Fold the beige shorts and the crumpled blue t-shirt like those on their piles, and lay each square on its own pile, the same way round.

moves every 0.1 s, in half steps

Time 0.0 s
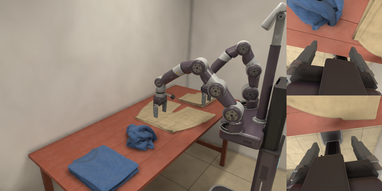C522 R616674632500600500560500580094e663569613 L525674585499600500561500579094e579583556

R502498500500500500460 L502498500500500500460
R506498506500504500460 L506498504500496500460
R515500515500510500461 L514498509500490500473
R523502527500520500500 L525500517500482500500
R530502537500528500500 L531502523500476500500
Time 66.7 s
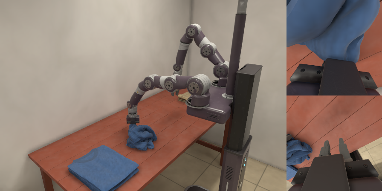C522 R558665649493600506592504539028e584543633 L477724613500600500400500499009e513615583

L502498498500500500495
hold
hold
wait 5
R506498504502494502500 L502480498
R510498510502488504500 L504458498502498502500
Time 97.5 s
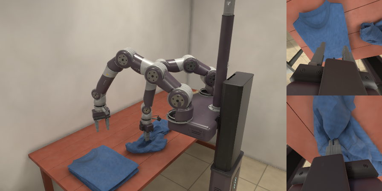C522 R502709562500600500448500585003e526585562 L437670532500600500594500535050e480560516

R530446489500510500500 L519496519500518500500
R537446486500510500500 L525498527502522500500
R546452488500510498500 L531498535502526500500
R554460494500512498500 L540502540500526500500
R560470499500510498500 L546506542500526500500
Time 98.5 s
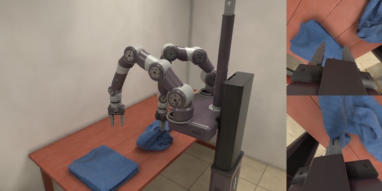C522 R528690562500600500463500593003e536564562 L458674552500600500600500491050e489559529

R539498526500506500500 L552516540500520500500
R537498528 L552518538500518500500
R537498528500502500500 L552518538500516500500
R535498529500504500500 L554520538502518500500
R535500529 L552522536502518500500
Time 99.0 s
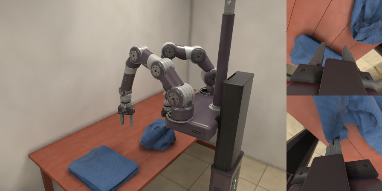C522 R538690569499600499467501594003e537563569 L472680563500600500596500473050e496561539

R533500529502502500500 L549524534500516498500
R531498529502504500500 L549524534500516498500
R531498531 L549526532502518500500
R529498531 L549528528502516500500
R523500525500502500500 L541522524500512500500
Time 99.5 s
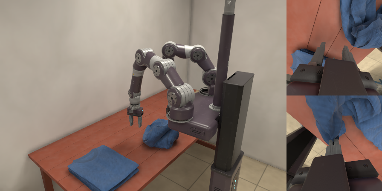C522 R546690578499600500469500595003e539563579 L485688572500600500591500458050e502567548

R517500515 L529514517500510500500
R510498508 L514506507
hold
hold
R500500496502500500500
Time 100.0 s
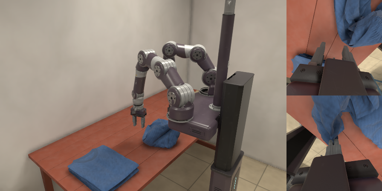C522 R549690580500600500470500595003e540564583 L489690574500600500589500454050e505569550

hold
hold
R502498500
hold
hold
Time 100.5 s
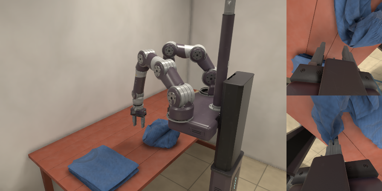C522 R549690580500600500470500595003e540564582 L489690574500600500589500454050e504569550

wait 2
L500500502 B499500500
L498500504 B497501500
L496498506 B495502500
L494496508 B493502500
L491498512 B492502500
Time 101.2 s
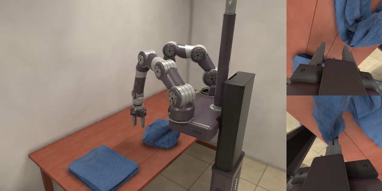C522 R550690579500600500470500595003e541564580 L489690575500600500589500454050e505570549

L489500514 B490503500
L489498518 B489504500
L487498519 B488504500
L485498521 B487504501
L485498523 B486504501
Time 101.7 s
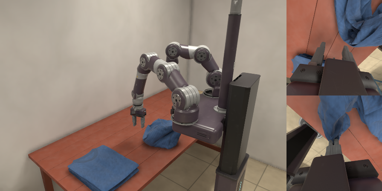C522 R553690573500600500470500595003e545564575 L488690575500600500589499454050e508573545

L485500523 B485504500
L483498525 B485504500
L485498525 B485505500
L483498525 B485505500
L483498523 B486504500
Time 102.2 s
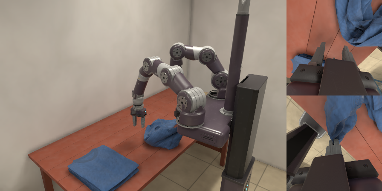C522 R559690566500600500470500595003e550564568 L489690575500600500589500454050e512577539

L485500521 B487504500
L487498521 B487504500
L487498519 B488504500
L489498516 B489503500
L491498514 B491502500
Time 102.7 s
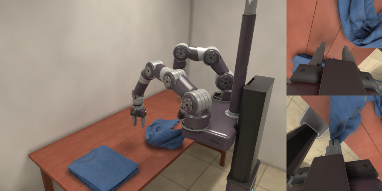C522 R563690560500600500470500595003e554564562 L489690574500600500589499454050e515582535

L492500510 B493502500
L494500510 B495502500
L496498506 B496501500
hold
hold
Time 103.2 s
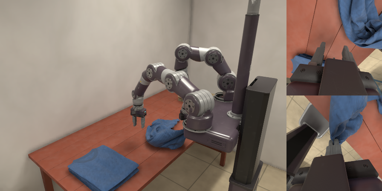C522 R564690558500600500470500595003e556564560 L489690574500600500589500454050e516584533

L502498500
hold
hold
hold
hold
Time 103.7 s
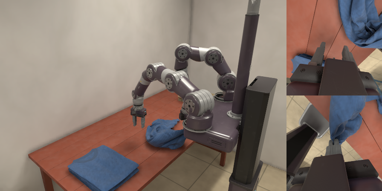C522 R564690558500600500470500595003e556564560 L489690575500600500589500454050e516584533

R498490496500506500500e514490491
R492480492500514500500e517478487
R488468491500522500500
R484458489500526500500
R484454489500528500500
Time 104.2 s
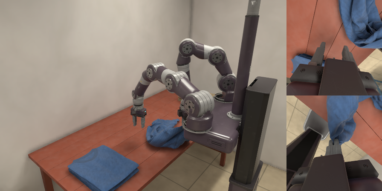C522 R561683556499600501487499599003e560557556 L489690575500600500589500454050e516584533

R486452491500530500500
R486452495498530500500
R488450497498530500500
R492448500500528498500
R494448502500528498500e548462494
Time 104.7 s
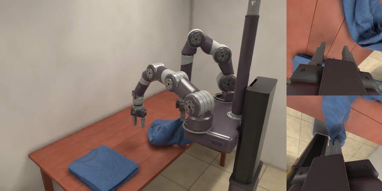C522 R558669556500600500516500599003e570544552 L489690575500600500589500454050e516584533

R496446502500530500500
R496444502500530500500
R496442502500528500500
R496444502500526500500
R496454502500522498500
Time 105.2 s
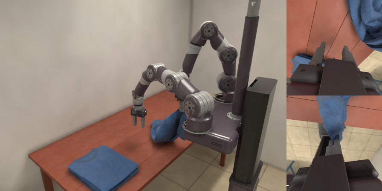C522 R556653557499600500542500591003e586534550 L489690575500600500589500454050e516584533

R498468502500516498500
R498484500500508500500
R500494498
hold
hold
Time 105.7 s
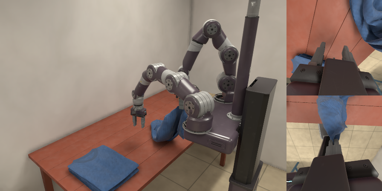C522 R556650557500600500546500589003e589532549 L489690575500600500589500454050e516584533

hold
hold
R502500496
hold
hold
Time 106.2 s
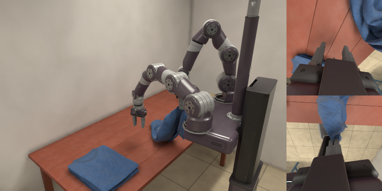C522 R556650557500600500546500589003e589532549 L489690575500600500589500454050e516584533

hold
hold
hold
hold
hold
hold
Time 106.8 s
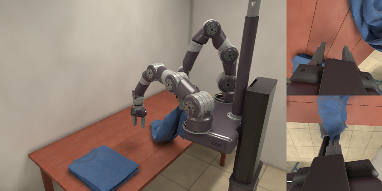C522 R556650557500600500546500589003e589532549 L489690575500600500589500454050e516584533

hold
hold
hold
hold
hold
hold
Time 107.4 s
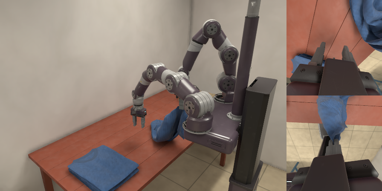C522 R556650557500600500546500589003e589532549 L489690575500600500589500454050e516584533

hold
hold
L504498500500506500492
L506498502500514498500
L510498504500522498500
L512500505502530496500
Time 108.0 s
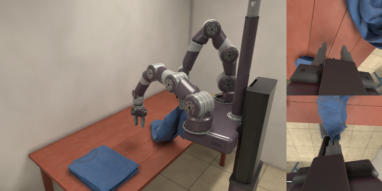C522 R556650557500600500546500589003e589532549 L490690575501600500584499445042e517584533

L514500505502532496500
L516498505502532496500
L518498503502532496500
L518500503500532498500
L518500503500530498500
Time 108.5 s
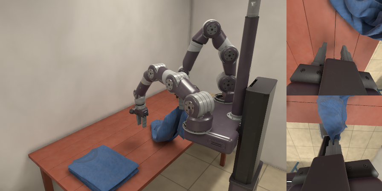C522 R556650557500600500546500589003e589532549 L494690577505600499562497422042e518585534

L520500503502530496500
L522502503502532496500
L522502501500532496500
L522500501500530496500
L522500503502530496500
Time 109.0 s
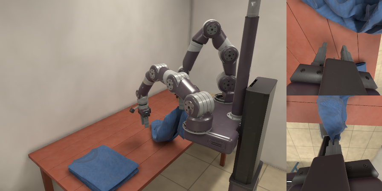C522 R556650557500600500546500589003e589532549 L500691578508600498536495407042e521586536

L522502501502532496500
L524502501500532496500
L526502501502530494500
L526502501504530492500
L526504501504530492500
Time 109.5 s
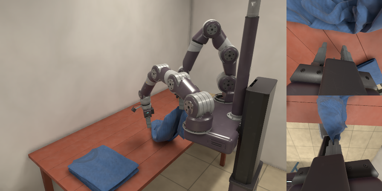C522 R556650557500600500546500589003e589532549 L506692579512599496506496400042e523586537

L528508499502530490500
L530512499501528488500
L532512499503528488500
L534514497504530490500
L536514496504530490500
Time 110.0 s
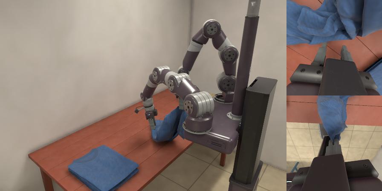C522 R556650557500600500546500589003e589532549 L515696579521598494477498403042e525590539

L536516496504528490500
L534516495504528490500
L528512495502522490500
L522510497502516492500
L512504498
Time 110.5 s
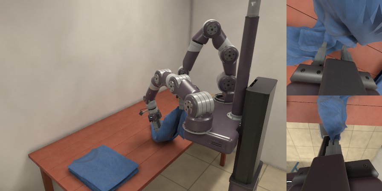C522 R556650557500600500546500589003e589532549 L523700579527596490455504411042e527595541

L504500498500502500500
hold
hold
L508502494500500498500
L514510489500500496500
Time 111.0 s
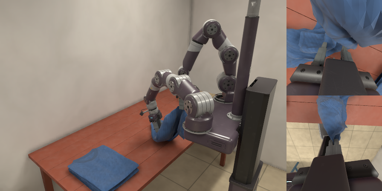C522 R556650557500600500546500589003e589532549 L524701578528595489454504411042e527595541

L521518485500502496500
L527524481500502494500
L529528479498502494500
L527528481498502494500
L523522485500502496500
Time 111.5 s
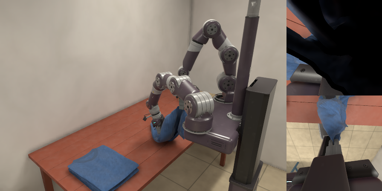C522 R556650557500600500546500589003e589532549 L531708574533594487453505412042e529600541

L518514489502502498500
hold
hold
hold
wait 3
L502500498
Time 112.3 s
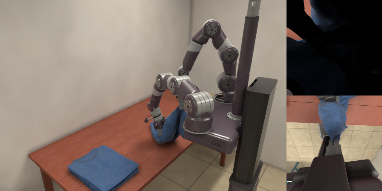C522 R556650557500600500546500589003e589532549 L533710573534593488452506413042e529600542

hold
L502498498500500500490
L500498498500500500490
L500498498500500500490
L500498498500500500490
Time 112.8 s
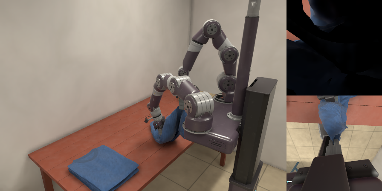C522 R556650557500600500546500589003e589532549 L533710573534593488452506413031e529601542

L502498498500500500490
L502498498500500500490
L502498498500500500490
L500498498500500500494
L500498498500500500495
